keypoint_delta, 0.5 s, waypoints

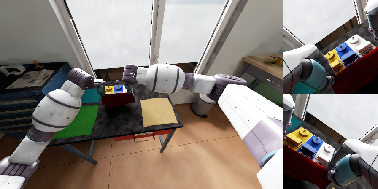R -91 493 520, 0 100 0, -15 0 99, 0, tips 21 55 151, 31 68 154, 6 68 152. L -287 493 490, 0 100 -1, 13 0 -99, 0, tips 22 -55 151, 29 -72 155, 6 -70 152. Base. Head -10 45. Camera 1427, 0 71 71, 100 0 0

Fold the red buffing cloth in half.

R504515476t503518492i499484493m500498499 L503514476t503481492i500519493m500502499 B500500500 E501500
